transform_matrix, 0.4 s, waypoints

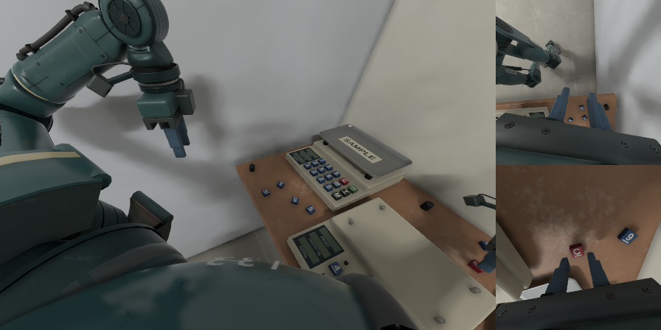R 532 -389 41, -12 -22 -97, 87 -49 0, 32. L 259 320 279, -1 -1 -100, 80 60 -2, 32. Base. Camera 98 45 499, 60 39 -70, 55 -84 0
right matrix: 0.478 0.870 -0.122 0.532 0.840 -0.494 -0.224 -0.389 -0.255 0.005 -0.967 0.041; gripper: 0.032
left matrix: -0.602 0.799 -0.011 0.259 0.799 0.601 -0.011 0.320 -0.002 -0.016 -1.000 0.279; gripper: 0.032
base: 0.000 0.000 0.000

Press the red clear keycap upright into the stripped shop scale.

right matrix: 0.472 0.873 -0.118 0.532 0.844 -0.487 -0.226 -0.387 -0.255 0.007 -0.967 0.035
left matrix: -0.602 0.799 -0.011 0.259 0.799 0.601 -0.011 0.320 -0.002 -0.015 -1.000 0.279
